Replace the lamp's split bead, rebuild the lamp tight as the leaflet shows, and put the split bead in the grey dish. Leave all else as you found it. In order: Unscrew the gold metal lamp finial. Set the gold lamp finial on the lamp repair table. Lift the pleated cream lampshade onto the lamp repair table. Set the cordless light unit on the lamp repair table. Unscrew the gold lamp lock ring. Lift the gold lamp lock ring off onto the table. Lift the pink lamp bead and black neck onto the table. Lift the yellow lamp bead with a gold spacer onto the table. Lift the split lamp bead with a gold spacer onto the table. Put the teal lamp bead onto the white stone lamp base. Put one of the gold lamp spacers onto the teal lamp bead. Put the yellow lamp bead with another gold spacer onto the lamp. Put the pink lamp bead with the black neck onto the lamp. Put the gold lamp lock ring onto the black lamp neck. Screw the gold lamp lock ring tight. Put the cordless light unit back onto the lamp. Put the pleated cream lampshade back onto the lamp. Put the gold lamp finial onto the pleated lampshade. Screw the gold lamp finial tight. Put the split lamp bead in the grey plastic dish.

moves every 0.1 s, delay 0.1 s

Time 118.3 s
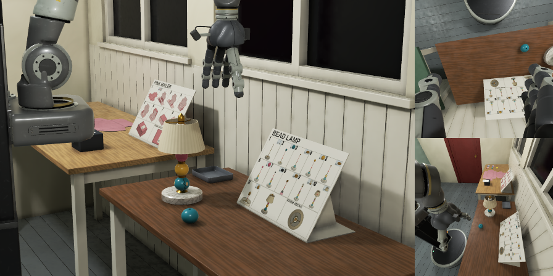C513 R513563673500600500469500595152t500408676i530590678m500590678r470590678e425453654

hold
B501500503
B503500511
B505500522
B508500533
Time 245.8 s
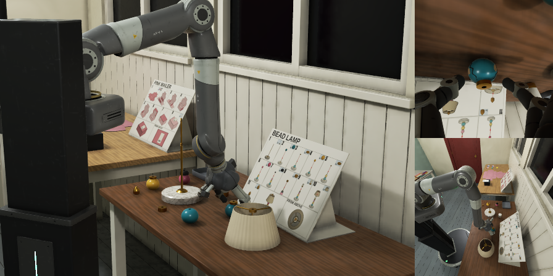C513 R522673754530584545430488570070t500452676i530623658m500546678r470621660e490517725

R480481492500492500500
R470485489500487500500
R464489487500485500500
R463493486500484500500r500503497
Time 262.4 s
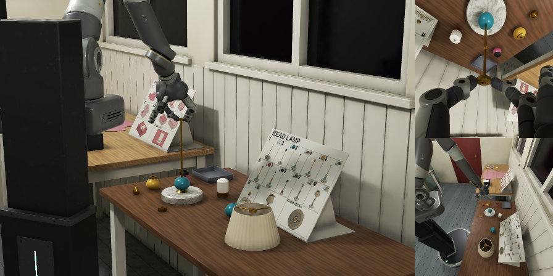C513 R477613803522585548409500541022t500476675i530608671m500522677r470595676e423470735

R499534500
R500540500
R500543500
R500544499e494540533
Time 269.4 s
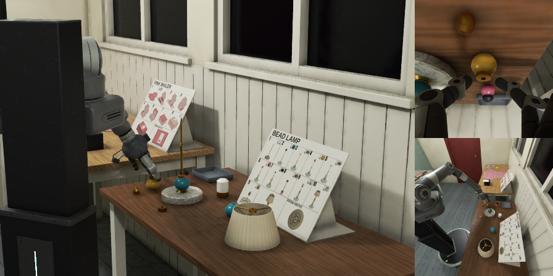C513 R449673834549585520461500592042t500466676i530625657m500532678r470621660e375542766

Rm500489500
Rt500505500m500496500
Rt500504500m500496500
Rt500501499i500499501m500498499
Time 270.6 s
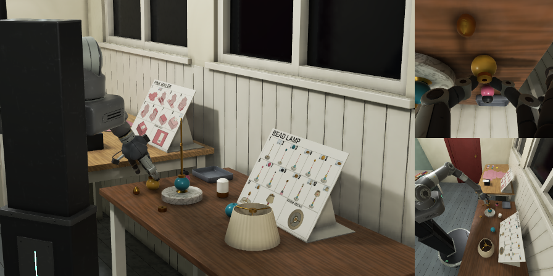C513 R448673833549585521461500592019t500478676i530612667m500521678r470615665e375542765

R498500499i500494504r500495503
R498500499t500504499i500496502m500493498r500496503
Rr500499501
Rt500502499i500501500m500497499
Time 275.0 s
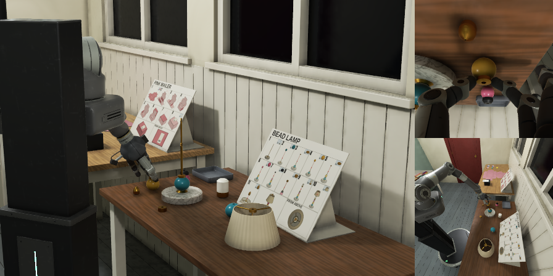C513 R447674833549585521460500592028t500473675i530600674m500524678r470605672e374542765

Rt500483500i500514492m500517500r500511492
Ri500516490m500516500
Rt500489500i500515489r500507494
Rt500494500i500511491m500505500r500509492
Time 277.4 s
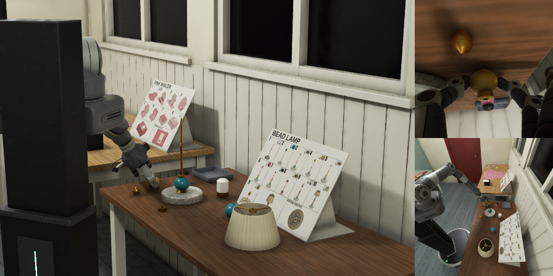C513 R447679832545584530461488591045t500464675i530611668m500533678r470610669e377542766

R507457494500493500500i500492505
R510451491500490500500i500492505r500500499
R512449488499489501500i500493503r500500499
R513448487499488500500r500498501
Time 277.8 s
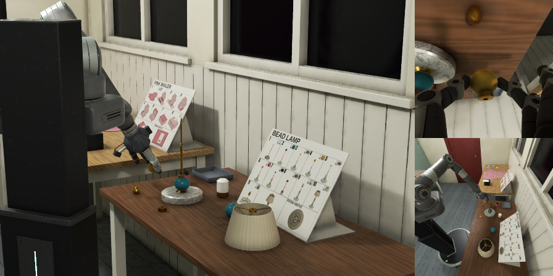C513 R450660830541584536451488586045t500464675i530602673m500533678r470602673e383521765

R515449487500486500500i500497501r500494503
R515450486500485500500i500497501r500494503
R517450485499486500500
R517450485499486501500r500497501
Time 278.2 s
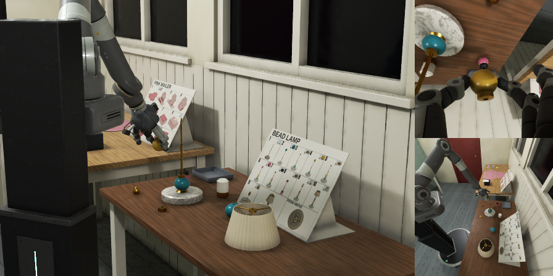C513 R456638824533584543434488574045t500464675i530596675m500533678r470599675e400494757

R517454485500486501500
R516460486500488501500
R514465487499490501500
R513472489499492500500
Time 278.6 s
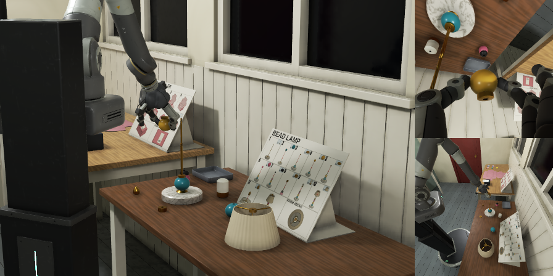C513 R463615816522584549419488557045t500464675i530595676m500533678r470595676e424471736

R512478490500494500500
R511481491500495501500
R511482490500496501500
R512483490500495501500
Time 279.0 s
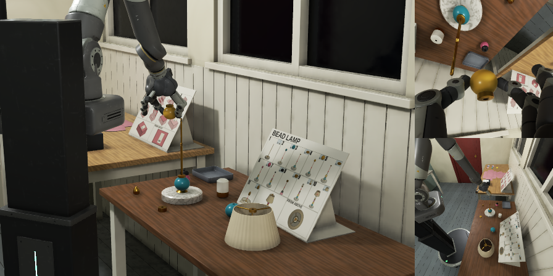C513 R467606812518584551414488550045t500464675i530595676m500533678r470595676e432466727

R512488489500495500500
R515491487500496500500
R514494486500497501500
R513498487500497501500
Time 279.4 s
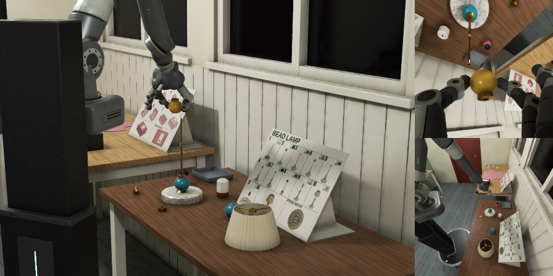C513 R473601807515584552411489544045t500464675i530595676m500533678r470595676e443463715

R510505490
R506507494500499500500
hold
hold
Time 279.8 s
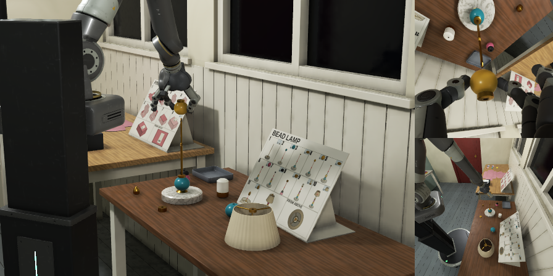C513 R477602803513584552410488541045t500464675i530595676m500533678r470595676e450464710

hold
R501500500
R500504501
R500508500
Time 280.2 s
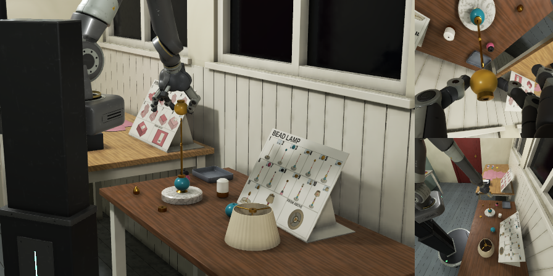C513 R477602803513584553410488541045t500464675i530595676m500533678r470595676e450464710

R500510500
R500510500
R500511500
R500513500
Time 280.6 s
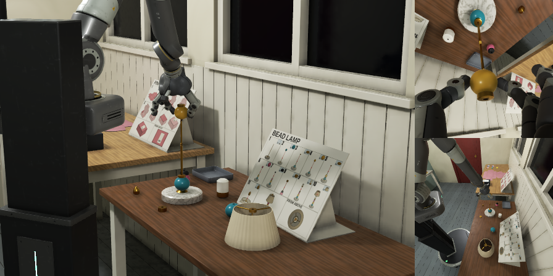C513 R477606803513584552409488541045t500464675i530595676m500533678r470595676e450466715

R500516500
R500517499
R500516499
R500517500
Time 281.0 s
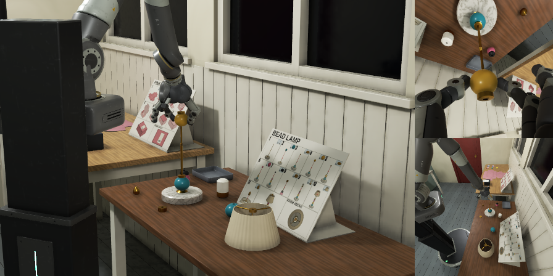C513 R477614803513584553410488541045t500464675i530595676m500533678r470595676e449470723

R500522500
R500528499
R500536500
R500542500
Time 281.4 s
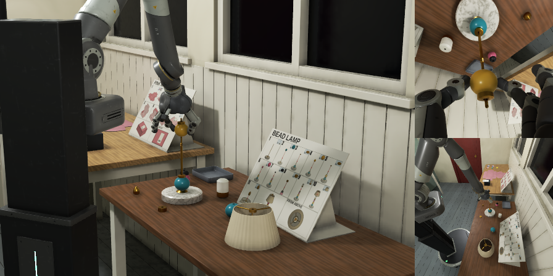C513 R477623803512584552410488541045t500464675i530595676m500533678r470595676e449475730

R500546500
R500546500
R500541500
R500535499
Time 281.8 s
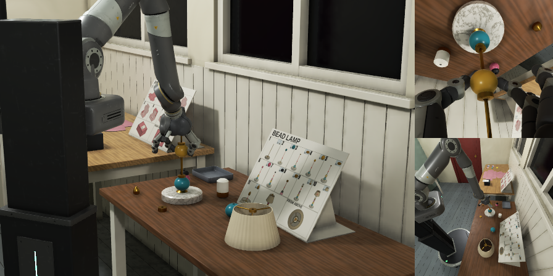C513 R477643803512584552410488541045t500465675i530595676m500533678r470595676e451490744

R500526500
R500518500
R500512499
R500509500
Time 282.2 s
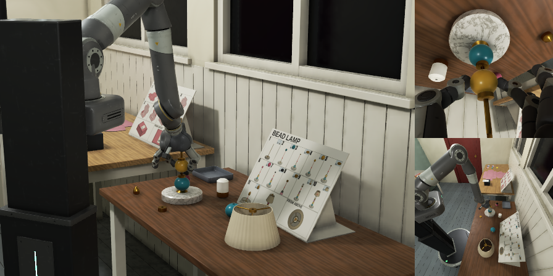C513 R477656803513584552409488541045t500465675i530595676m500533678r470595676e453501751

R500505500
Rt500507498m500488497r500499500
R501500500500499500500t500502499m500496499
Rt500499500m500501500r500501500
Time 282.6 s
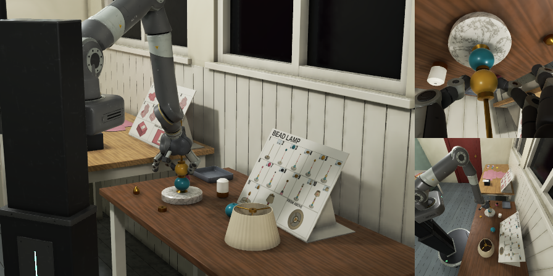C513 R477658803513584553410488541045t500465675i530595676m500533678r470595676e453503752

Rt500498500m500502500r500501500
R500500500t500497500m500503500
Rt500495500m500504500
Rt500492500i500514493m500508500r500514492
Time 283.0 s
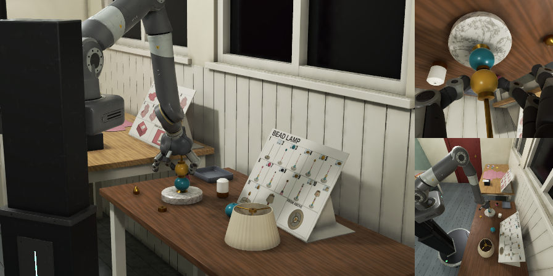C513 R477658803512584553409488540051t500462675i530595676m500536678r470596676e454503752

Ri500517491m500506500r500517491
Ri500521488r500517490
Ri500518488r500516489
R499500497i500513490r500511491
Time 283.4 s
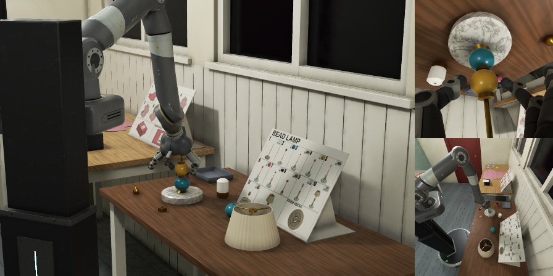C513 R477658803512584553409488540063t500456675i530614666m500542678r470613667e454503752

R497499492i500508493r500509492
R494497485r500504496
R489496477
R485495475500501500500t500501500m500499500r500506495
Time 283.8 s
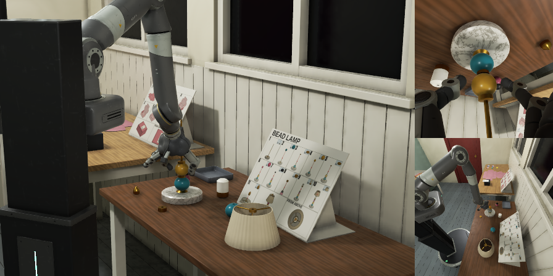C513 R475657798512584553409488540064t500455675i530624658m500543678r470619662e453502752

R480493481500503500500t500504500i500498501m500494499r500504496
R474491494500507500500t500500501i500501500m500499500r500505496e478489504
R469490513500511500500t500504500i500499501m500494499r500502498e462489510
R469491528500514500500t500501501i500502499m500501501e447492515
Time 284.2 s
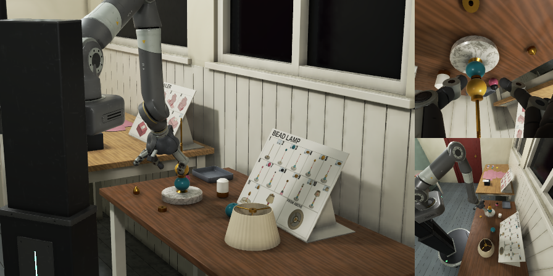C513 R464653794517584551414488549059t500457676i530624657m500539678r470621660e442497753

R475493539499516500500t500501500r500505496e443496515
R483496544499517500500e445503514
R492499546500518499500r500504496e446511514
R498502547500518499500r500501499
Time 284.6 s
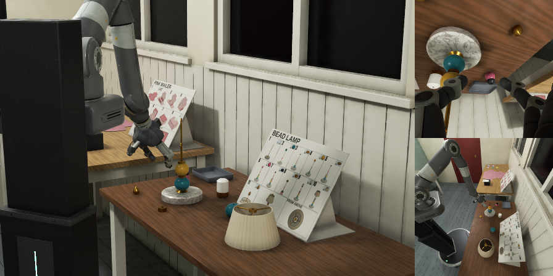C513 R457651809528584546427488567059t500458676i530625657m500540678r470624657e425497758

R505505548500517500500
R513508548500515499500
R520511547500512499500
R523514544500508499500
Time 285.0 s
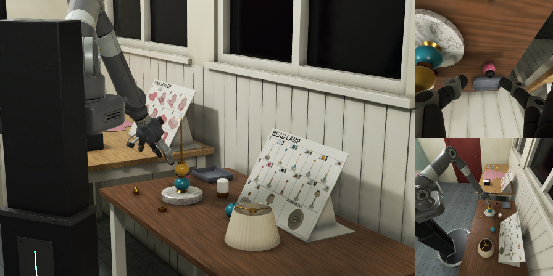C513 R462655833539584536448488585059t500458676i530625657m500540678r470625657e400514767

R528517539
R530519533
R529519526
R523517518
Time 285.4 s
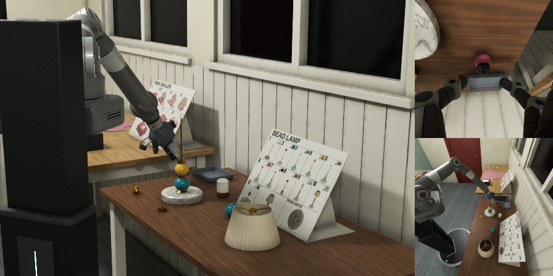C513 R472662846541584534451489586059t500458676i530625657m500540678r470625657e400529771

R514514510
R508510504
R504505501
hold
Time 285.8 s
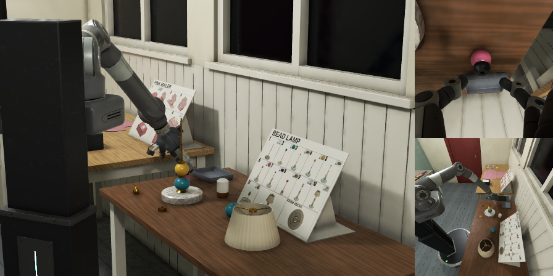C513 R478668851541584535450489586059t500458676i530625657m500540678r470625657e406539772

hold
R500504500
R500511499
R500518499
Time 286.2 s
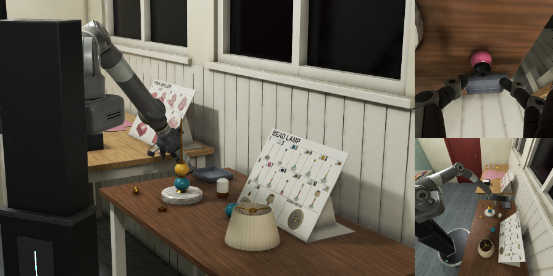C513 R478669851541584535450488586059t500458676i530625657m500540678r470625657e406540772

R500522499
R500520499
R500516500
R500512500
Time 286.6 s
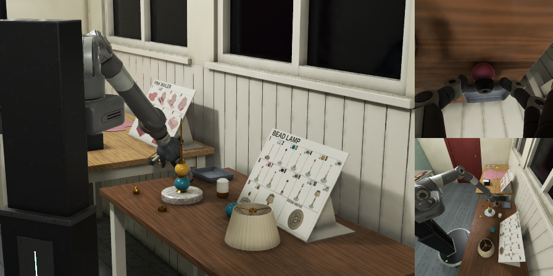C513 R478679850541584535450489586059t500458676i530625657m500540678r470625657e407549773

R500508500t500504500m500495500
R500504500t500512500m500488500
R500501500m500487500
R500500500500499501500t500512500m500487500
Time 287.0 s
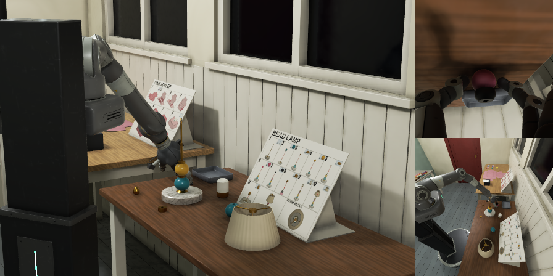C513 R478681850541584535450488586043t500465676i530625657m500531679r470625657e408551772

Rt500501500m500497499
Rt500503499i500498502m500492497r500496503
Rt500507497i500494506m500486495r500493506
Rt500509497i500491508m500485495r500493506
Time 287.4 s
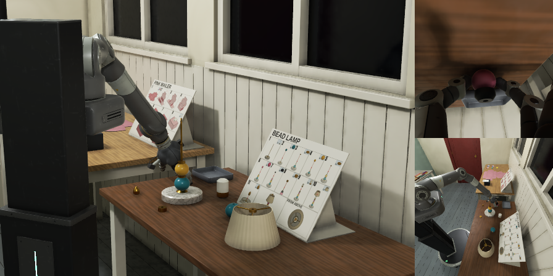C513 R478681850540584536450488586041t500466676i530624658m500530678r470623659e409550773

Rt500511497i500492507m500485496r500492506
R500498500i500492506r500492506
R500492500i500492506m500485496r500492506
R500484499i500494504r500492505
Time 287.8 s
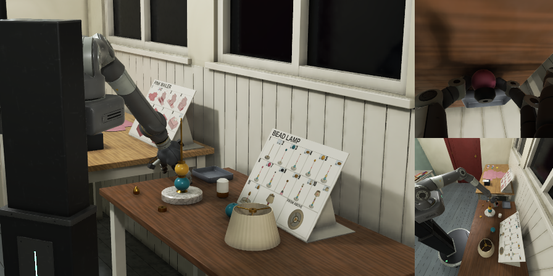C513 R478681850540584535450488586040t500466676i530612667m500529678r470613666e409550773

R500472498i500498501r500492505
R500462496r500492505
R500454492i500502499r500492505
R500449487500500500500
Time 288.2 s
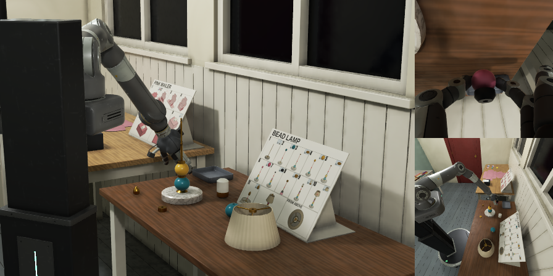C513 R478667849540584536449488585040t500466676i530604673m500530678r470604672e409538772

R500448483500499500500
R500450480499496500500
R502453477499492500500
R502455474499489500500
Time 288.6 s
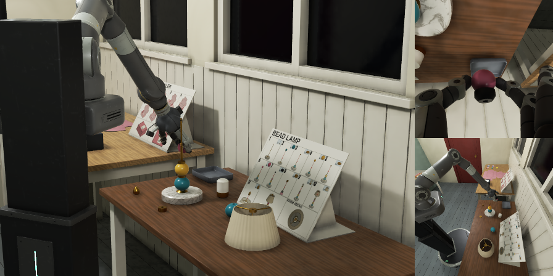C513 R477642840538584539443488581040t500466676i530607671m500530678r470599675e413506764

R502455471499486500500
R501455470500484501500
R501458470500484501500
R501461471500485501500
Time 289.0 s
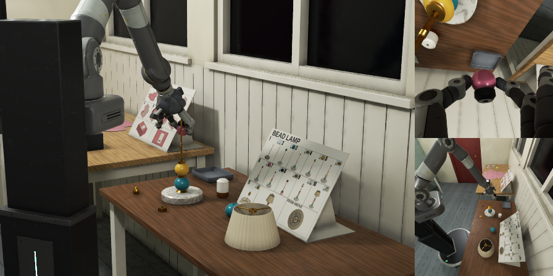C513 R478622827528584547426488566040t500466676i530607671m500529678r470599675e431482746

R500466473499486501500
R501471475499488500500
R502474476500489500500
R501476476500490501500
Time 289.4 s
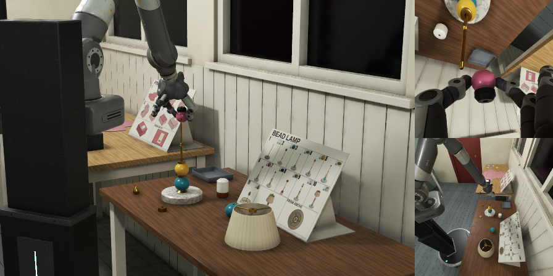C513 R477609815519584551415489551040t500466676i530607671m500530678r470599675e443470727

R501479474500492501500
R501483475500493501500
R500491480499495501500
R501499486499497501500
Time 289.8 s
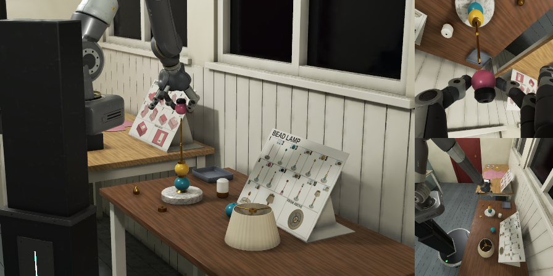C513 R477601805514584552410489542040t500466676i530607671m500530678r470599675e450464711

R500502493
hold
hold
hold
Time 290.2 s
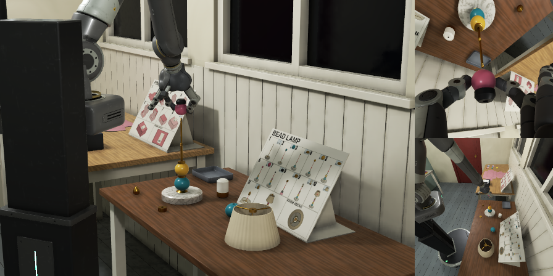C513 R477602803512584552409488541040t500466676i530607671m500530678r470599675e452464710

R501504500
R500508500
R500510501
R500510500
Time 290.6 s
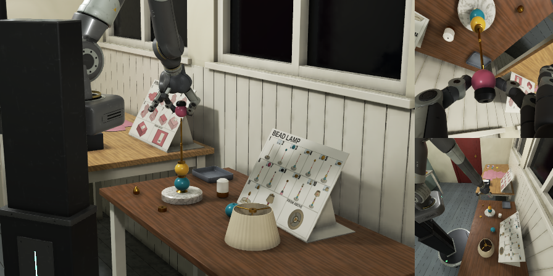C513 R477604803512584552409488541040t500466676i530607671m500530678r470599675e453465711

R500511500
R500513500
R500514500
R500515500
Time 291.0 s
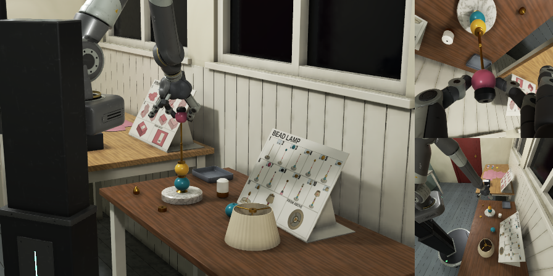C513 R478610803512584552409488541040t500466676i530607671m500530678r470599675e454468714

R499516499
R499517500e502509513
R500521500e504512516
R500526500e507516518
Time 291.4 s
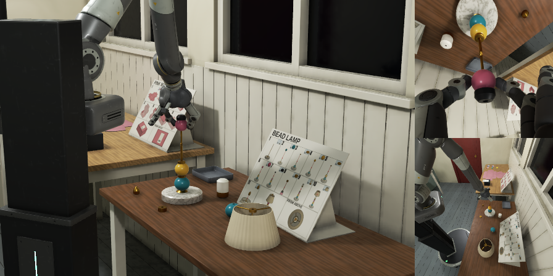C513 R477617803512584552409488541040t500466676i530607671m500529678r470599675e456472719

R501534499
R500540500
R500538500
R500533499
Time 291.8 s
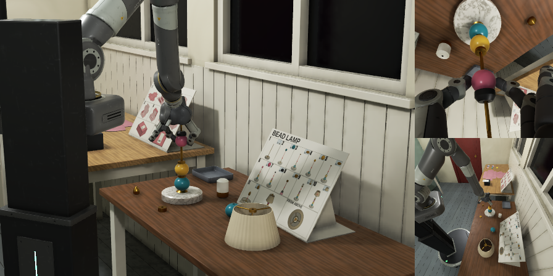C513 R477633803512584552409488541040t500466676i530607671m500530678r470599675e461482729

R500524500
R500516499
R500511499
R500508500
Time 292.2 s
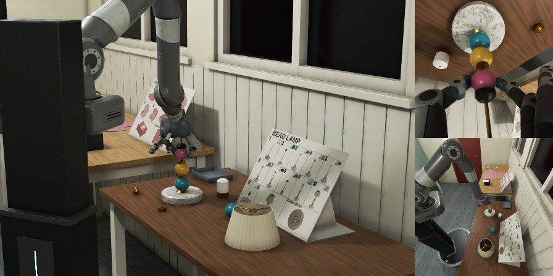C513 R477643803512584552409488541040t500467676i530607671m500530678r470599675e464491735

R500504500
R500501500t500508498m500489497
Rt500503499i500501500m500496499
R500500500500499500500t500499500m500501500
Rt500498500m500502500
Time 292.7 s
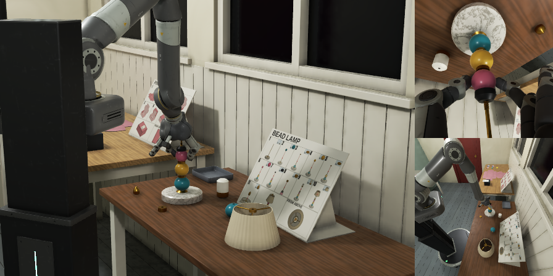C513 R477645803512584552409488541040t500466676i530607671m500530678r470599675e465493737

Rt500496500m500503500
Rt500495500i500499501m500504500
Rt500492500i500508494m500508500r500512492
Rt500495500i500512491r500515491
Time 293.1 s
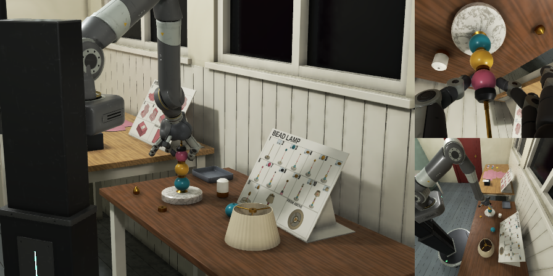C513 R477645803512584552409488540047t500463676i530607671m500533678r470599675e465493736

Ri500508494r500516490
R499500498i500507495r500514489
R497499493t500499500i500511491r500508493
R495498487i500509492
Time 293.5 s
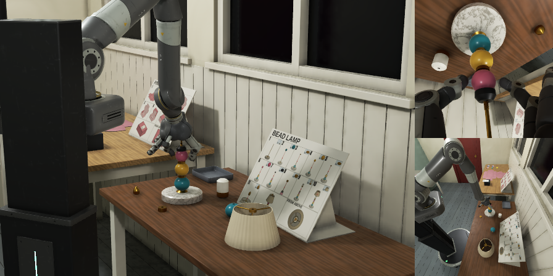C513 R477645803512584552409488540058t500459676i530614666m500540678r470617664e465493736

R491496479i500508493r500507494
R487496472499500500500t500505500m500495500r500508493
R485498466495500501500
R484501464490499502500m500495500e491487495
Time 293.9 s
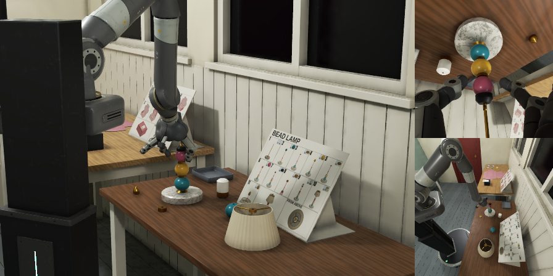C513 R473644794512585552409488540057t500459676i530624657m500539678r470620661e464489734

R483508466486499503500t500505500m500495500
R484516471484499503500t500501500m500498500
R486524478483499503500t500505499i500498502m500493498r500501499
R489529484483499504500t500501500i500499500m500499500r500503497
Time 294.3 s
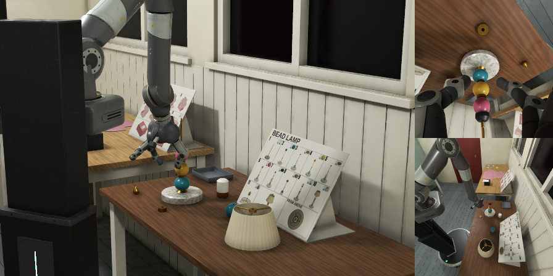C513 R465649777507594533409493540046t500464676i530625657m500533678r470621660e457487738

R492534489483500504500t500504499i500499501m500494499r500502498
R495536493484500503500t500500501i500500499m500501501r500504496
R496534497486500503500t500504499i500501499m500495499r500503497
R498530498489500502500t500500501i500503497m500502501r500505496
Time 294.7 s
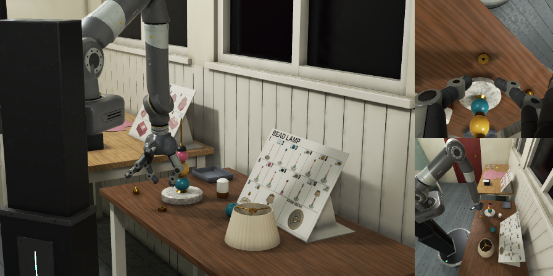C513 R462662772502599512409497541040t500466675i530622660m500529677r470620661e454496747

R499522499494500501500i500505496r500503497
R499513500497500500500r500505496
R500505500
Ri500501499
